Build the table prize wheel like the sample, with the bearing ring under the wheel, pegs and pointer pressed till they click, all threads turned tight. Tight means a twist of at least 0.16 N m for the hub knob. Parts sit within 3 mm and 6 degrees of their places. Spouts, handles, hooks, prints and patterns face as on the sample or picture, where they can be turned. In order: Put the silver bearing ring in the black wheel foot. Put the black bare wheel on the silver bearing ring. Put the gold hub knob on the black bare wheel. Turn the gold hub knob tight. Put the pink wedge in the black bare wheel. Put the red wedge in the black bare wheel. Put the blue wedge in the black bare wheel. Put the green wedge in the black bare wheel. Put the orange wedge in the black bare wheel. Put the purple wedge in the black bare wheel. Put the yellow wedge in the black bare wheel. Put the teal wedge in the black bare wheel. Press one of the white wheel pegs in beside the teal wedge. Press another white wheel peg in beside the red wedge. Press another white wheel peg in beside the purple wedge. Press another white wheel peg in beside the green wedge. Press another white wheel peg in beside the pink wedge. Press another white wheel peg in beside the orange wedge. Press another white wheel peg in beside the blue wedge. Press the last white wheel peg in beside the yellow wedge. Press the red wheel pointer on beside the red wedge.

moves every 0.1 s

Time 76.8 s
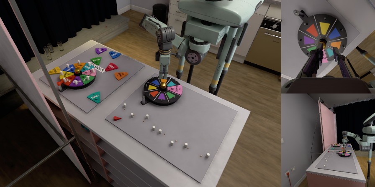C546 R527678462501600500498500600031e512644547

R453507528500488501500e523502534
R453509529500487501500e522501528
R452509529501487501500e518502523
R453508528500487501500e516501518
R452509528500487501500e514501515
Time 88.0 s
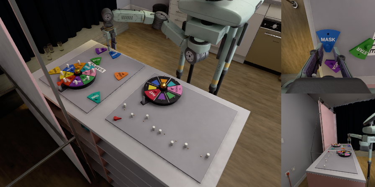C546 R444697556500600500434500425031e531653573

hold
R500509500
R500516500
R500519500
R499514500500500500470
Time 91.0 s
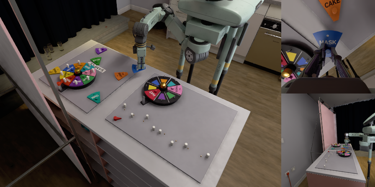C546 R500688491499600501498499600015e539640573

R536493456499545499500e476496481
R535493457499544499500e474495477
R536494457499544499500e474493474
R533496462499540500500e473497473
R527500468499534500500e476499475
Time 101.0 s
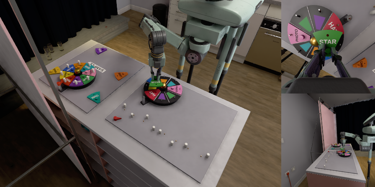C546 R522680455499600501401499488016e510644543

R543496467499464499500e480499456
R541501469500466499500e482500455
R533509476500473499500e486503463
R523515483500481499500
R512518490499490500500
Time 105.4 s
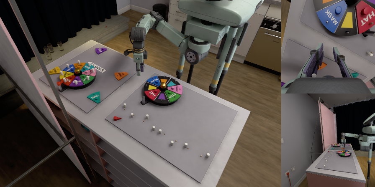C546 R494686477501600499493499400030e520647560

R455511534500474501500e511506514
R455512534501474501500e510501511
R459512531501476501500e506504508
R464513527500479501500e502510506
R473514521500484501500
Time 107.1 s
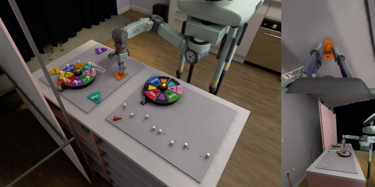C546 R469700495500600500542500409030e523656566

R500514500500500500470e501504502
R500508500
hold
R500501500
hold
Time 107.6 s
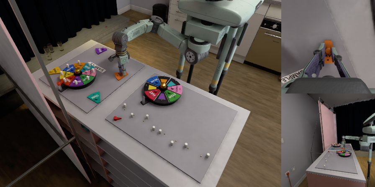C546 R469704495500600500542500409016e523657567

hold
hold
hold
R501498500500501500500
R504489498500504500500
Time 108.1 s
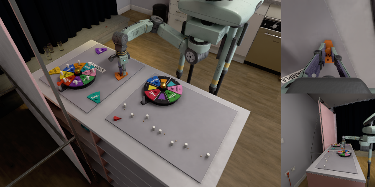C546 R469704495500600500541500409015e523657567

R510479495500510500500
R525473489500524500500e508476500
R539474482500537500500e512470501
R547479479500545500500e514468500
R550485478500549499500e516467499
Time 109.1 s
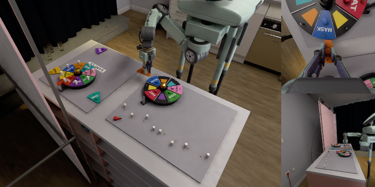C546 R510686478499600500419499441015e529638565

R548492478499547499500e487498486
R544496480499543499500e486498485
R538501482500537499500e486496484
R528508487500527499500e489498487
R517514492499517499500e489507492
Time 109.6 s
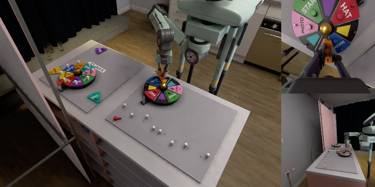C546 R531685468499600501400499507015e523636557

R507512496499508499500e489513496
Re490513497
hold
R500500500
hold
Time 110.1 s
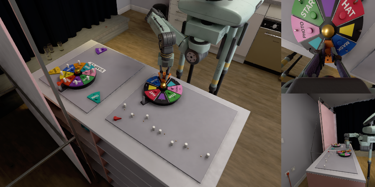C546 R533688467500600500401500514015e520640556

hold
hold
R500502501
R500504501500499500500
R500509500
R500513500
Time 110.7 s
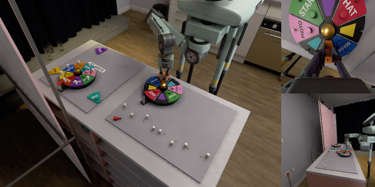C546 R533691468500600500401500513015e519641556

R501513500
R500511500
R500507500
hold
hold
R500500500500500500510
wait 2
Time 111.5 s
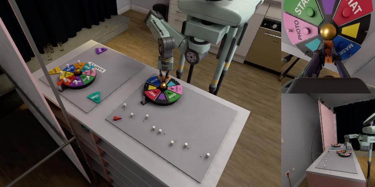C546 R533695468500600500401500513015e518643556

hold
hold
hold
hold
hold
R500499500
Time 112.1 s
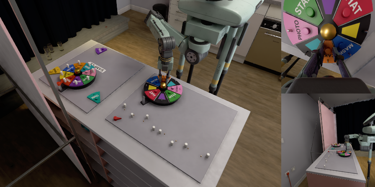C546 R533695468500600500401500513026e518643556

R500493500
R500485500
R500478500
R500473500
R500476500
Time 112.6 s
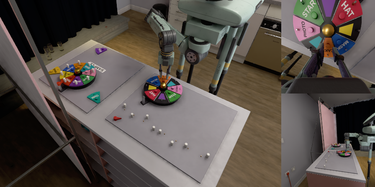C546 R533685468500600500401500513026e519641556

R500484500
R500492500
hold
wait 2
B500499500
B500497500
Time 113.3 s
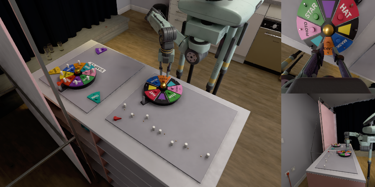C546 R533682468500600500401500513026e519639555

B500493500
B500489500
B499485500
B499481500
B499478500
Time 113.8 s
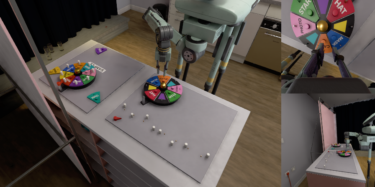C546 R528682472500600500401500513026e514639559

B499474500
B499472500
B499468500
B499466500
B499463500
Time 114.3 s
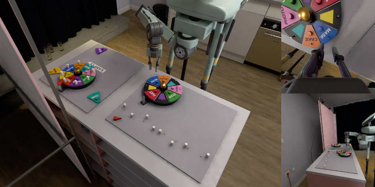C546 R516682481500600500401500513026e502639569

B499461500
B499459500
B499458500
B498456501
B498454501
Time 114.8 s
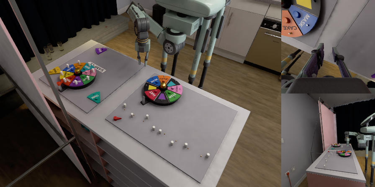C546 R499682495500600500401500513026e485639583

B498454500
B499453500
B499455500
B499455500
B498455500
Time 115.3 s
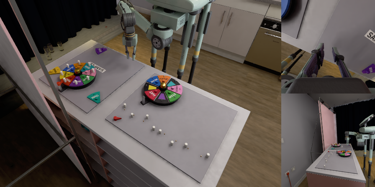C546 R480682510500600500401500513026e466639598

B498456500
B498458500
B499458500
B499461500
B499462500
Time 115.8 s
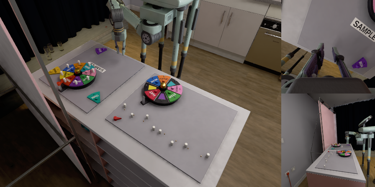C546 R463682524500600500401500513026e449639612

B499466500
B499468500
B499472500
B499474500
B499477500
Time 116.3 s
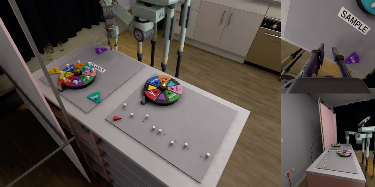C546 R450682535500600500401500513026e436639622

B499480500
B500485500
B500488500
B500492500
hold
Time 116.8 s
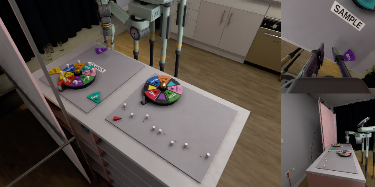C546 R444682539500600500401500513026e430639627

hold
hold
hold
hold
R495503508500509500500
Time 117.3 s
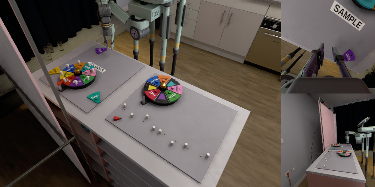C546 R444682539500600500401500513026e430639627

R491505515500516500500
R493504513500512500500e506510512
R497501504500505500500e491517500
R499500500e484521493
R494503508500509500505e500512506
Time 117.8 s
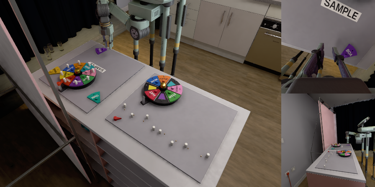C546 R441683544500600500404500529026e430646630

R485509525500526500500e526504528
R478513537500538500500e541503540
R475516541500542500500e544505538
R477516537501540500500
R481516531501534500500
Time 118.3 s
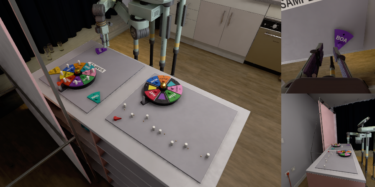C546 R430690561501600500439501579031e448649647

R486515523500525501500
R491515514500515501500
R496512507500507500500e503512505
R499506502501502500500e498508502
Re497504500
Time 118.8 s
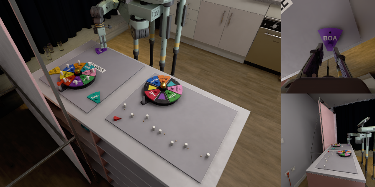C546 R426697568500600500462501593031e453653652

R500500500
R500500500500500500500
hold
hold
hold
R497504501
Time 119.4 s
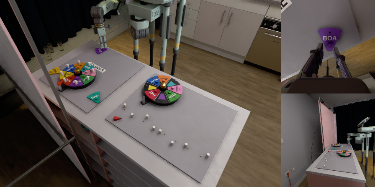C546 R426697568500600500462500593031e453653652

R495508503
R495513503e498515503
R497515501e496517502
R500513500
R500508500
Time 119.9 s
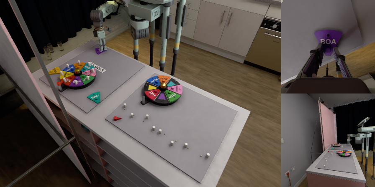C546 R424703569500600500462500593031e452659653

R500504500
hold
hold
R500500500500500500470
hold
hold
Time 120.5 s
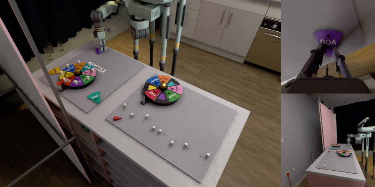C546 R424704569500600500462500593027e452660653

hold
hold
hold
hold
hold
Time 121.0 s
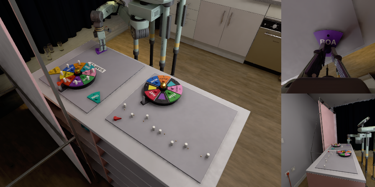C546 R424704569500600500462500593016e452660653

R501498499
R504492495500499500500
R510485488500497500500e498476494
R519484476500494500500e493464487
R528485465500492500500e482466479
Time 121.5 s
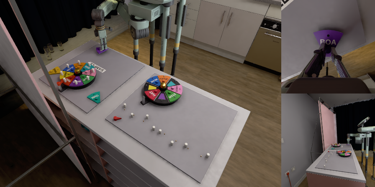C546 R429699563500600500458500591015e450651650

R532489459499491500500e471478473
R533492458499491499500e463486467
R535493457499490499500
R534493458499490499500
R534493458500490500500e463485448
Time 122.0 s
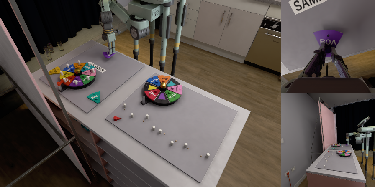C546 R446694542500600500443500582015e433640631

R534493457500490500500e458495439
R533493457499490499500e459503433
R534493457499491499500e465503428
R534493457499491499500e472505424
R534493457499490500500e482500424
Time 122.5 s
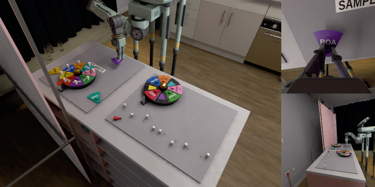C546 R464690520500600500430500571015e415638594

R534493457499490500500e488504422
R534493458500490500500e498498427
R534493457499490499500e504501429
R533493458499490500500e509503432
R534493457499490500500
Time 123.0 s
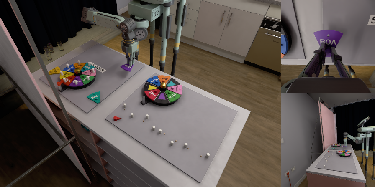C546 R483687497500600500418500557015e415638555

R533493458499491500500
R533492458499491500500
R534492457499490500500
R533493457499490499500
R533493456499490499500e530509451
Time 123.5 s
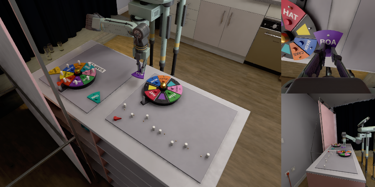C546 R501683475500600501409500542015e429636527

R533493457499490500500e533511453
R533493457499490500500e536506459
R533493457499490500500e539501464
R532494458499491500500e540500468
R531498458499491500500e540502471
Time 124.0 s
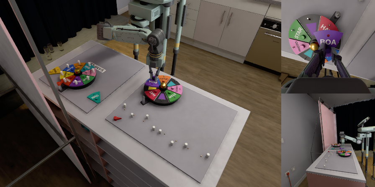C546 R519679453500600501403500526015e449639506

R529503461499491500500e538505475
R522510469498493500500e529508481
R515515478498495500500e518509488
R507518488
R503518494
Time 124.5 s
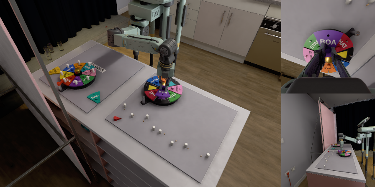C546 R530685439500600500401500515015e463643497

R500512498
hold
R499500500
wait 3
R500500500
hold
hold
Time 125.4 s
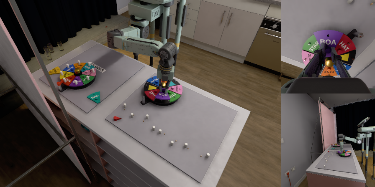C546 R530688439500600500401500515015e462644496

R499501501500499500500
R498502503
R497504503
R498506502
R499510501
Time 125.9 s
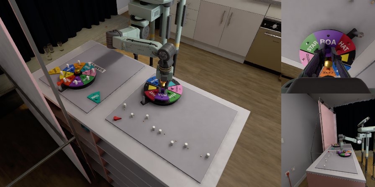C546 R529690440500600499401500514015e461645497

R500513501501499500500
R500513500
R500511500500500500500
R500507500
hold
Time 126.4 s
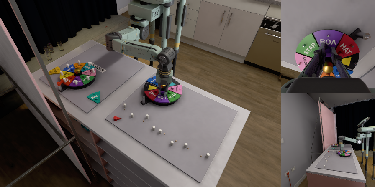C546 R529695440500600500401500513015e460648496

hold
R500500500500500500510
hold
hold
hold
R500498500
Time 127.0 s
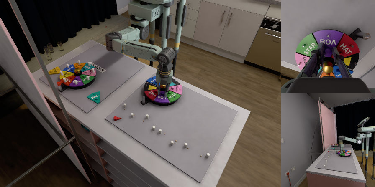C546 R529695440500600500401500513026e460648496

R499487500e500492503
R495475502e500485505
R483466506500502500500e491482511
R469465511500505500505e479483518
R456475515500506500500e468488524
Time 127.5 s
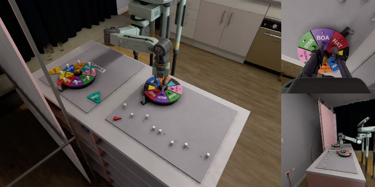C546 R523683442500600500401500517026e456641500

R449487518500507500500e461494528
R446497519501507500500e459500530
R445500519501507500500e461502532
R446501518501507500500e464503533
R446501518501508500500e467504534
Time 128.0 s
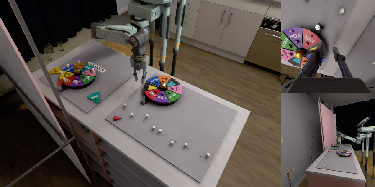C546 R494680452500600500404501529031e435641516

R445501519501508500500e469504536
R445502520500508501500e471505537
R446501519500507501500e475505536
R446501518501507500500e478505536
R445501519501507500500e480506536
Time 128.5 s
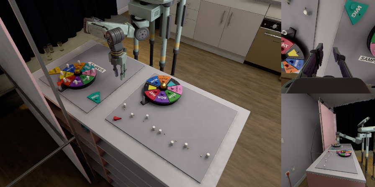C546 R465680461500600500409501542031e420644536

R446501519500508500500e483505535
R446501519500508501500
R445501519500507501500e488504533
R447501518501507500500e494491534
R447501518501507500500e496490534
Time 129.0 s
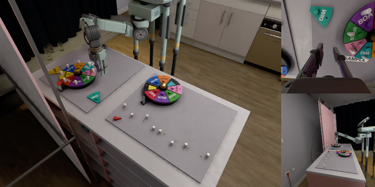C546 R437681471501600500416501554031e412645555

R445500519500508501500e496497529
R444501519500508501500e495504525
R445501519500507500500e496504521
R447501518500507500500e497503518
R446501519500508501500e498503515
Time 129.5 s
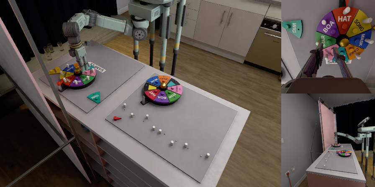C546 R407681481501600500424501565031e410645568

R446501519500508501500e498503511
R445501519500507501500e499502509
R445501519500507501500
R446501518500507501500
R446501518500508501500
